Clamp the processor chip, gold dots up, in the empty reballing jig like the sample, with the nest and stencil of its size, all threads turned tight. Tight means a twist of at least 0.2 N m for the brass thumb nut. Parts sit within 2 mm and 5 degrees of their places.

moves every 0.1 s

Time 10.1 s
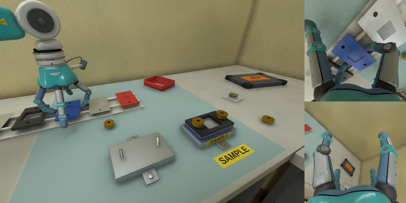C530 R584444308458524588589493545126t500427623i572500623m500572623r428500623e644491250 L439549329500600500590500544059t500536617i595500609m500464617r405500609e394497273 E494529

Lt500494495
Lm500504495
Lt500498499m500500501
Lt500500502i500500499m500504499r500500499
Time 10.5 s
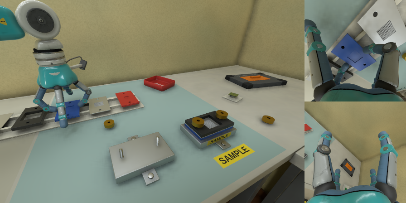C530 R584444308458524588589493545126t500427623i572500623m500572623r428500623e644491250 L439549329500600500590500544049t500531612i595500609m500468612r405500609e394497273 E494529

Lt500498501i497500502m500507498r503500502
Lt500499501i496500503m500506498r504500503
Lt500497499i497500502m500506497r503500502
L501498500
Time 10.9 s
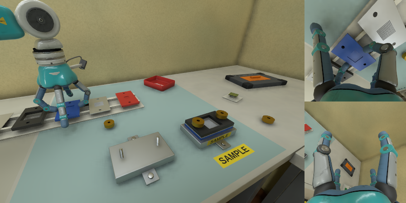C530 R584444308458524588589493545126t500427623i572500623m500572623r428500623e644491250 L439549329500600500590500544049t500532614i588500615m500469613r412500615e394497273 E494529

L501496500i501500499r499500499
L501492499t500496498m500507497
L501487498i502500499r498500499
L502482497500503500500t500494497i501500499m500508496r499500499
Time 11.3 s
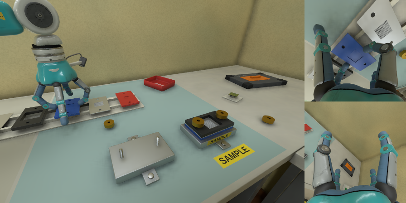C530 R584444308458524587589493545126t500427623i572500623m500572623r428500623e644491250 L439547329500600500590500544049t500532614i586500617m500470612r414500617e393495273 E494529

L505477495500509500500
L508476492500514500500i499500501r501500501
L512478490500517500500i496500503r504500503
L515482488500518500500
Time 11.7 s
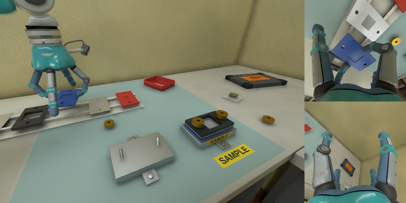C530 R584444308458524588589493545126t500427623i572500623m500572623r428500623e644491250 L442538327500600500595500530049t500532614i586500617m500470612r414500617e393491275 E494529

L517487486500518500500i499500501m500508497r501500501
L519491484500518500500
L520494484500518500500
L520496484500518500500
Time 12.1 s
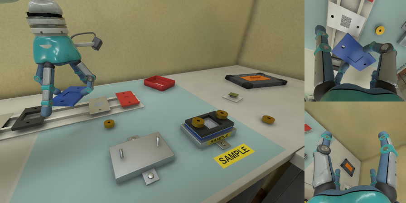C530 R584444308458524588589493545126t500427623i572500623m500572623r428500623e644491250 L451534320500600500600500499049t500532614i584500618m500469612r416500618e395489276 E494529

L520497484500518500500
L520498484500518499500
L520499483500518499500
L519499484500518500500
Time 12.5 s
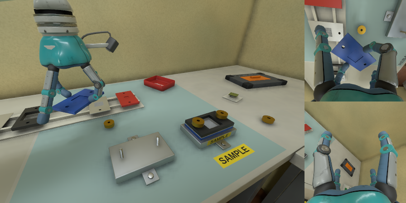C530 R584444308458524588589493545126t500427623i572500623m500572623r428500623e644491250 L460533314500600500596500472049t500532614i584500618m500469612r416500618e398490278 E494529

L520498484500518500500
L521498484500518500500e510495506
L520499484500517500500e509492506
L519499483500517500500
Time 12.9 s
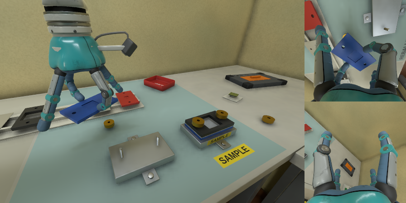C530 R584444308458524588589493545126t500427623i572500623m500572623r428500623e644491250 L469533307500600500585500447049t500532614i584500618m500469612r416500618e402488280 E494529

L520498484500518500500
L520499484499518500500
L520499484499518500500
L519500484500518500500
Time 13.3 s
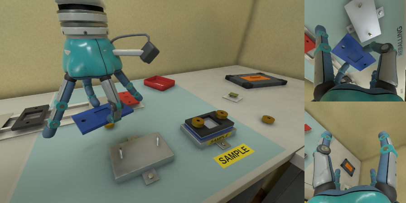C530 R584444308458524588589493545126t500427623i572500623m500572623r428500623e644491250 L478533300500600500567500426049t500532614i584500618m500469612r416500618e408487283 E494529

L519502484500518500500
L519504484500516499500
L518507485500514499500
L514510488500510500500t500494496m500507497
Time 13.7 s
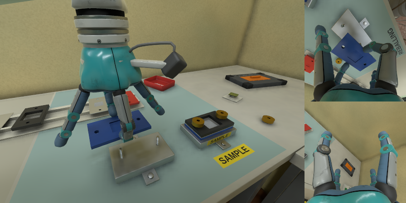C530 R584444308458524588589493545126t500427623i572500623m500572623r428500623e644491250 L486536294500600500547500412049t500532614i584500618m500469612r416500618e415489284 E494529

L509511493500505500500
L505509496
L502504498
hold
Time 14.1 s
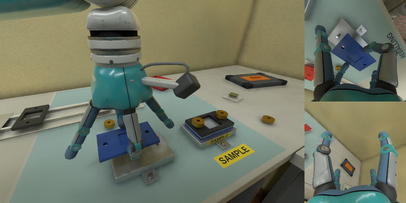C530 R584444308458524588589493545126t500427623i572500623m500572623r428500623e644491250 L489540292500600500543499410049t500531612i584500618m500469612r416500618e417491284 E494529

L499499500
hold
hold
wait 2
L501499500
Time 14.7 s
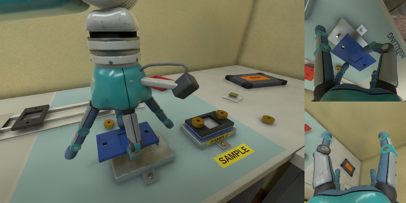C530 R584444308458524588589493545126t500427623i572500623m500572623r428500623e644491250 L489540292500600500543499410049t500531612i584500618m500469612r416500618e417491284 E494529

L503500500
L505501501
L506500501
L506500501
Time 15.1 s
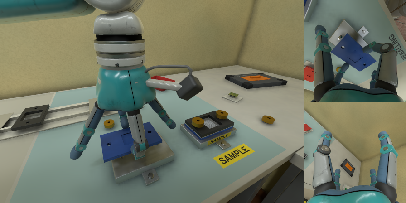C530 R584444308458524588589493545126t500427623i572500623m500572623r428500623e644491250 L490541293500600500543500410049t500531612i584500618m500469612r416500618e419491284 E494529

L505501501
L505501501500499501500
L505500501
L505500501
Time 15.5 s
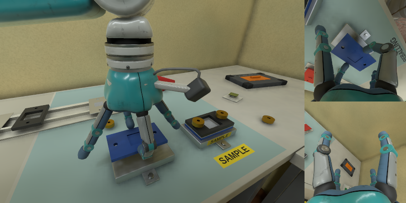C530 R584444308458524588589493545126t500427623i572500623m500572623r428500623e644491250 L492542293499600499544500410049t500531612i584500618m500469612r416500618e421491285 E494529

L505501501
L503501501
L501501500
L500501500
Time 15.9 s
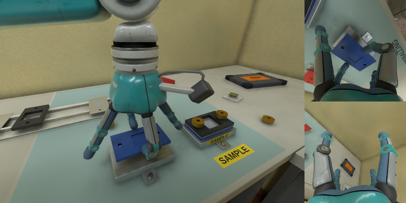C530 R584444308458524588589493545126t500427623i572500623m500572623r428500623e644491250 L494543294499600499544500410049t500531612i584500618m500469612r416500618e423492285 E494529

L500501499
L500502499
L500503499
L500503500
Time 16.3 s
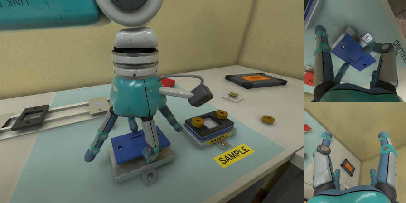C530 R584444308458524588589493545126t500427623i572500623m500572623r428500623e644491250 L494544294499600499544500410049t500531612i584500618m500469612r416500618e423492285 E494529

L500503499
L500503499
L500504499
L500504500
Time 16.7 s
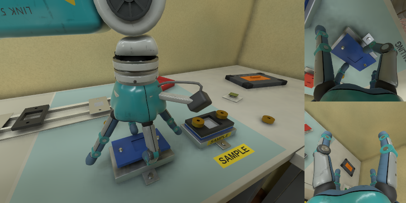C530 R584444308458524588589493545126t500427623i572500623m500572623r428500623e644491250 L494546294499600500544500410049t500531612i584500618m500469612r416500618e423493284 E494529

L500503499
L500503499
L500503500
L500502500
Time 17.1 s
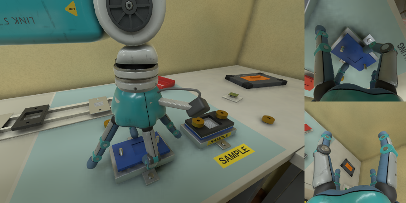C530 R584444308458524588589493545126t500427623i572500623m500572623r428500623e644491250 L494549294499600499544500410049t500531612i584500618m500469612r416500618e423494284 E494529

L500501499
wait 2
Ri501500499r499500499
Ri507500497r493500497
Ri512500494r488500494
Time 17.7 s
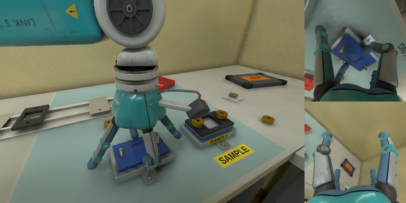C530 R584444308458524588589493545126t500427623i574500622m500572623r426500622e644491250 L494549294499600500544500410049t500531612i584500618m500469612r416500618e423495284 E494529

Ri519500489r481500489
L500500500
Ri511500492r489500492
Ri507500494r493500494
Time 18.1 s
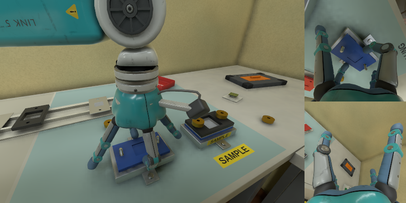C530 R584444308458524588589493545126t500427623i592500612m500572623r408500612e644491250 L494549294499600500544500410049t500531612i584500618m500469612r416500618e423495284 E494529

Ri504500496r496500496
hold
R499503502t500507500m500493500 Lt500497499m500504499
R498513509501500499500t500512500m500488500 Lt500499500i501500500m500501500r499500500
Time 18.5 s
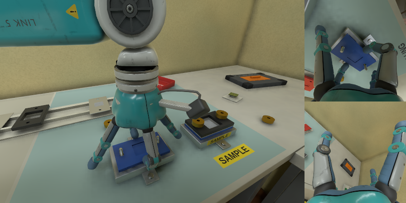C530 R584445309458524588589493545126t500429623i596500609m500571624r404500609e644492250 L494549294499600500544500410049t500531612i584500618m500469612r416500618e423495284 E494529

R497524516501499498500t500511500m500489500 L500499499t500501500m500499501
R495534522501499497500t500509499m500490499 L500498499t500503503m500497503
R494537524498499495500t500506500m500490500 L500493500t500504504m500496504
R495535523492499492500t500505500m500489500 L499484500i499500501r501500501
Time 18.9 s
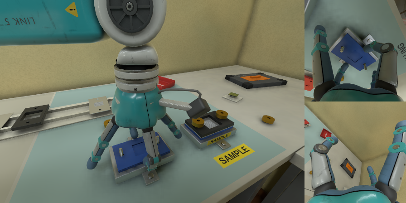C530 R582457316458525587588490546102t500442623i596500608m500557623r404500608e641501249 L494548294499600499544500410053t500533614i584500618m500467614r416500618e423494284 E494529

R495532521487499490500t500505500m500488500 L496472500t500502502i505500496m500498502r495500496
R495531521485499490500t500506500m500489499 L491461500i508500494r492500494
R495531522484499490500t500508500m500489495 L482458501501497499500i505500496r495500496e481483501
R495531522485499490500t500508500m500488491 L472463502503492497500i510500492r490500492
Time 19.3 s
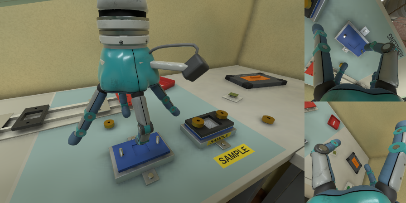C530 R579474327462550578585486550079t500450623i596500608m500542622r404500608e643493252 L490533295500600500545500411058t500536617i587500616m500464616r413500616e418487285 E494529

R495531521485499490500t500508499m500487489e497480519 L464471503506488495500
R495530521485498490500t500507497m500489492e493486524 L460479504508488494500i507500494r493500494
R495530521484498490500t500509494m500494496e489490529 L458485504509488492500
R495531521484498491500t500511491m500497499 L457487504510488491500i502500498r498500498
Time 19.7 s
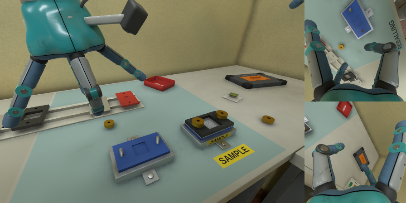C530 R577489337470572563581485556055t500460620i596500608m500528611r404500608e640486262 L473524296509599513561505421059t500536617i595500610m500464616r405500610e398484279 E494529

R495532521485498491500t500512491m500496500 L456488504509488491500
R495532521485497491500t500510494m500497500 L457488504509488490500
R495532521484497491500t500506498m500497499 L457489503509488490500
R495532520484498491500t500504500i499500502m500487493r501500502 L457489503508489489500
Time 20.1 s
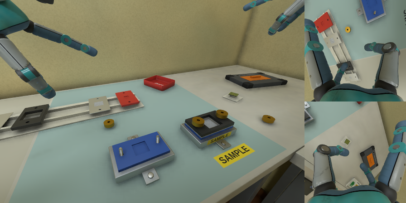C530 R574503346479588543577488563038t500473612i596500608m500525611r404500608e631486276 L454518298519594529575505434059t500536617i596500608m500464616r404500608e376483263 E494529

R495533519485498492500t500496500i500500501m500499500r500500501 L457489504508489488500
R495534518485497492500t500499499 L457489504507489488500
R496535516484497492500t500502499m500506503 L457488504507490488500
R497536515484497492500 L456488504507490488500
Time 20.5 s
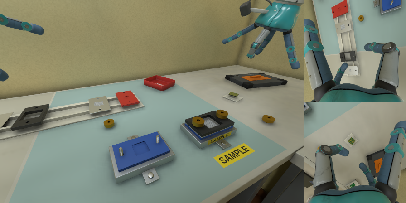C530 R572519353490598520573494568037t500473611i595500609m500523611r405500609e619488287 L435514300529585544585498447059t500536617i596500608m500464616r404500608e360479238 E494529

R497536513485497493500t500502500i501500499r499500499 L456489504507490487500
R498536510488498494500i502500498r498500498 L457489504507490486500
R499534507492498495500 L459489504506491486500
R499529505496499498500 L464490503505493488500
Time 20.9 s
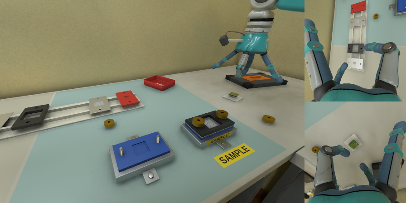C530 R571535358500600501569500572036t500475611i595500610m500525611r405500610e607491294 L416509302538573556590485459059t500536617i596500608m500464616r404500608e355465213 E494529

R500524503 L469491503505494490500
R500518501 L476492503504495491500
R500512499 L484494502503496494500
R500506499 L492497501
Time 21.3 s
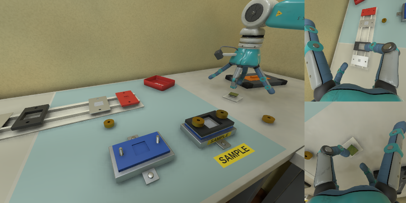C530 R571544359500600500569500572036t500475611i595500610m500525611r405500610e605494295 L405506303542565564590476464059t500536617i596500608m500464616r404500608e357452204 E494529

hold
hold
hold
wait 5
R500497499
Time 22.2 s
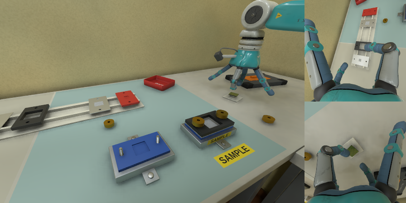C530 R571545359500600500569500572036t500475611i595500610m500525611r405500610e605494294 L405506304542564564590476465059t500536617i596500608m500464616r404500608e357452204 E494529

hold
hold
hold
R498502496500499500500e499506498
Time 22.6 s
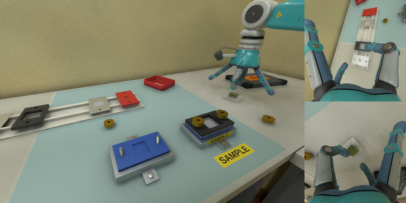C530 R571544359500600500569500572036t500475611i595500610m500525611r405500610e605494294 L405506304542564564590476465059t500536617i596500608m500464616r404500608e357452204 E494529

R495506493
R496509493500499499500
R498508496
R499507498
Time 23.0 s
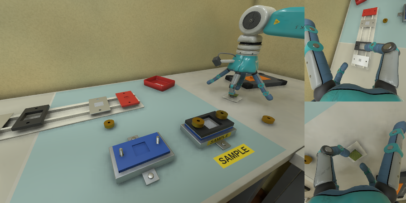C530 R569548356500600500568500573036t500475611i595500610m500525611r405500610e605497293 L405506304542564564590476465059t500536617i596500608m500464616r404500608e357453204 E494529

R500505499
R500503499
hold
hold
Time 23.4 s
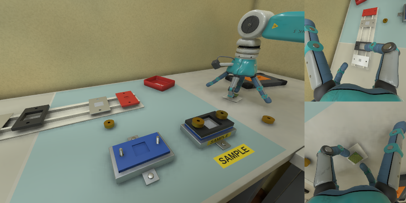C530 R569550356501600500568500573036t500475611i595500610m500525611r405500610e605498293 L405506304542564564590476465059t500536617i596500608m500464616r404500608e357453204 E494529

hold
Rt500509500m500492500
Rt500502499i501500499m500498499r499500499
Rt500503498i499500500m500495498r501500500
Rt500503500i502500498m500495500r498500498
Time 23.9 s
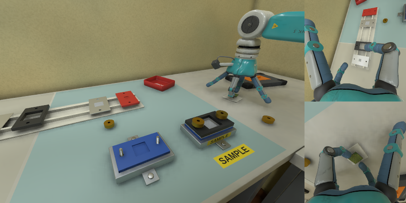C530 R569550356501600500568500573028t500479610i594500611m500521610r406500611e605498293 L405506304542564564590476465059t500536617i596500608m500464616r404500608e357452204 E494529

Rt500503501m500496501
Rt500503501m500496501
Rt500504500i503500497m500496500
Rt500504500m500496500
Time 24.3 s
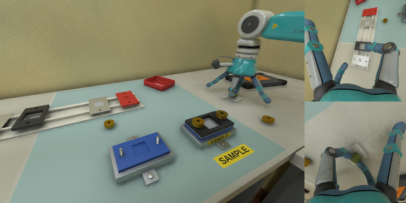C530 R569550356501600500568500573019t500483611i594500611m500516611r406500611e605498293 L405506304542564564590476465059t500536617i596500608m500464616r404500608e357452204 E494529

Rt500500499m500498499r498500498
Rt500502498i501500499m500495497r500500499
Rt500501500i503500497m500499500r498500498
R500497499t500503499i502500498m500496498r499500499
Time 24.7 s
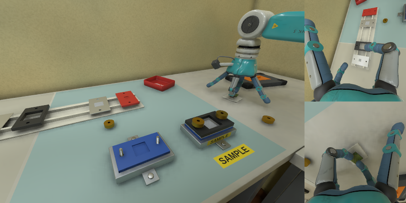C530 R569550356501600500568500573013t500486610i592500612m500512609r408500612e605498293 L405506304542564564590476465059t500536617i596500608m500464616r404500608e357452204 E494529

R500496499i499500501r501500501
R500495500t500499501i504500496m500501501r496500496
R500491499t500499501i503500497m500503502r497500497
R499486498
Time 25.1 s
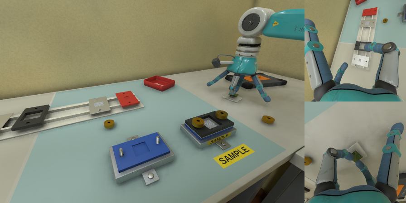C530 R569548356501600500568500573012t500486610i592500612m500512610r408500612e605497293 L405506304542564564590476465059t500536617i596500608m500464616r404500608e357452204 E494529

R495479495500498500500t500500501i504500496r498500498
R489470491500495500500r498500498
R480468484500490500500
R469474476500485501500
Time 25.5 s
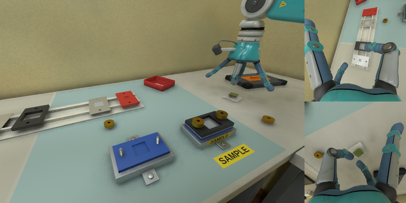C530 R564538352501600500562500578013t500486611i592500612m500513611r410500614e607493294 L405506304542564564590476465059t500536617i596500608m500464616r404500608e357452204 E494529

R462484470500482500500r496500497e500493502
R458492467500481500500e498491504
R457497466500481500500e494492506
R457499466499481500500r497500497
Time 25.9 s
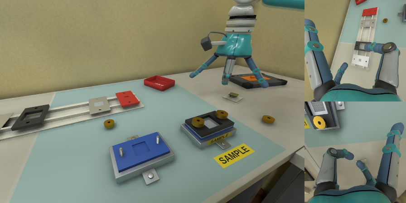C530 R547533338501600501538499592013t500486611i592500612m500513611r407500611e605490295 L405506304542564564590476465059t500536617i596500608m500464616r404500608e357452204 E494529

R458499466499481501500r497500497
R458499467500481501500r497500497e482496509
R458499467500482500500e479494510
R457499466500482500500
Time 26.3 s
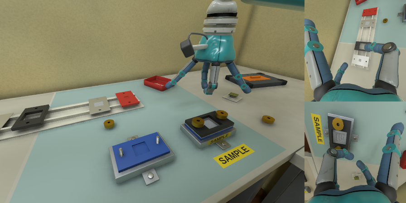C530 R529533323500600501510499599013t500486611i592500612m500513611r407500611e597489299 L405506304542564564590476465059t500536617i596500608m500464616r404500608e357452204 E494529

R457500466499481500500 L500499499
R458499467499481500500
R458499467500482501500e465491510
R458500467500482501500e465491508
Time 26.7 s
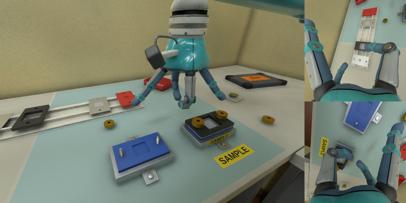C530 R513534310500600500485500599013t500486611i592500612m500513611r407500611e583489303 L405506303542564564590476465059t500536617i596500608m500464616r404500608e357452204 E494529

R462504469500482500500e464498505
R467511473500484500500e467506501
R475517480500488500500e475511498
R484521487500492500500
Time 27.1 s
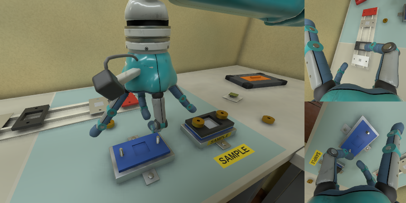C530 R498537297500600500461500592013t500486611i592500612m500513611r407500611e569490304 L405506304542564564590476465059t500536617i596500608m500464616r404500608e357452204 E494529

R491521492
R496517496500499501500
R498511499
R500505499
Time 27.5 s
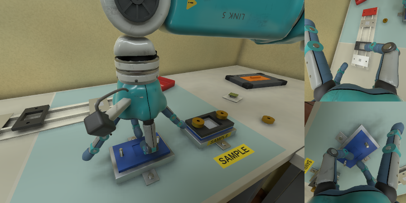C530 R494546294500600500456500590013t500486611i592500612m500513611r407500611e567494302 L405506303542564564590476465059t500536617i596500608m500464616r404500608e357452204 E494529

R500501499
hold
hold
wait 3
R502487501t500492500m500509501
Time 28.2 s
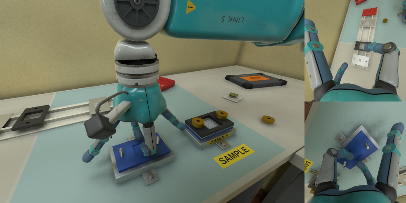C530 R494547294500600500456500590014t500486611i592500612m500513611r407500611e567495302 L405506304542564564590476465059t500536617i596500608m500464616r404500608e357452204 E494529

R506475504500501500500t500489500m500512500
R515469511500506500500m500510500
R525470518500511500500
R533479525500515500500
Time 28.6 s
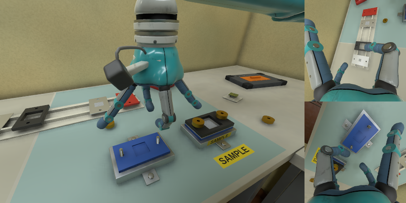C530 R502535301499600500467499594035t500476611i592500612m500524611r407500611e573488304 L405506304542564564590476465059t500536617i596500608m500464616r404500608e357452204 E494529

R537489528500517500500
R539496530500518500500
R540498530500519500500e534501493
R540498531500519500500
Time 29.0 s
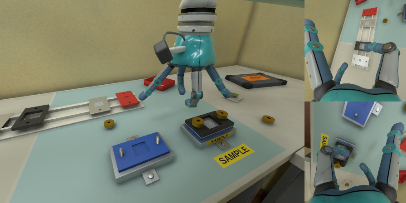C530 R516533313499600500491500600036t500475611i592500612m500525611r407500611e589486302 L405506304542564564590476465059t500536617i596500608m500464616r404500608e357452204 E494529

R540499531500518499500
R540499530500518499500
R540499530500518500500
R540498530500518500500
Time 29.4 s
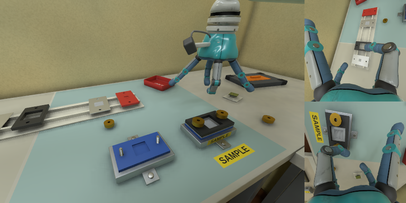C530 R536533329500600500522500598036t500475611i592500612m500525611r407500611e601484299 L405506304542564564590476465059t500536617i596500608m500464616r404500608e357452204 E494529

R540499530500518500500
R539499530501518500500
R539498530501518500500
R540499530500518500500
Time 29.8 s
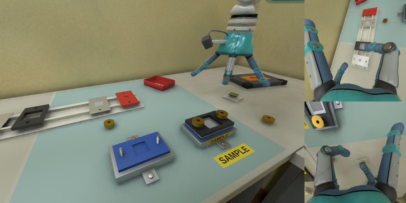C530 R553533343500600500548500588036t500475611i592500612m500525611r407500611e608482296 L405506303542564564590476465059t500536617i596500608m500464616r404500608e357452204 E494529

R539501529500518500500
R534506526500517499500
R529512522501514499500
R521517516501510500500
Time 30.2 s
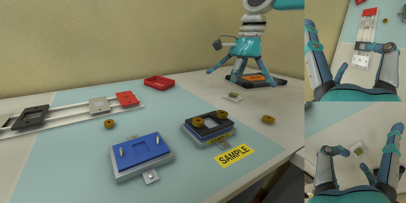C530 R567537354500600500567500574036t500475611i592500612m500525611r407500611e609482295 L405506304542564564590476465059t500536617i596500608m500464616r404500608e357452204 E494529

R514519509500506500500
R507517505
R503514502
R500508500
